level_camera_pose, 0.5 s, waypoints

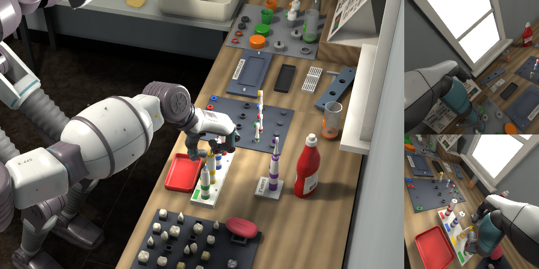R 7 1162 1166, -1 100 0, 95 1 31, 14, tips 24 33 133, 26 82 136, 9 54 90. L 239 951 1745, 0 100 0, -83 0 55, 119, tips 21 13 152, 30 -130 154, 6 -130 154. Camera 1269, -1 68 73, 100 2 0
R502790542499600500595501531014t500500500i500500500m500500500 L560738686500600500417500555119t500500500i500500500m500500500

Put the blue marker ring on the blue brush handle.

R502787542499600500595501531014t500501500i500501500m500500503
